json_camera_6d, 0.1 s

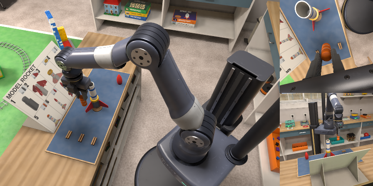R -259 15 890, 0 62 79, 95 26 -20, 24. Base. Camera 970, 0 -61 -79
{"arm": {"position": [-0.259, 0.015, 0.890], "rotation": [0.323, -0.744, 0.585, 0.947, 0.256, -0.196], "gripper": 0.024}, "base": [0.000, 0.000, 0.000]}

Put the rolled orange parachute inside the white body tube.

{"arm": {"position": [-0.252, -0.043, 0.901], "rotation": [0.323, -0.746, 0.582, 0.946, 0.256, -0.197], "gripper": 0.020}, "base": [0.000, 0.000, 0.000]}
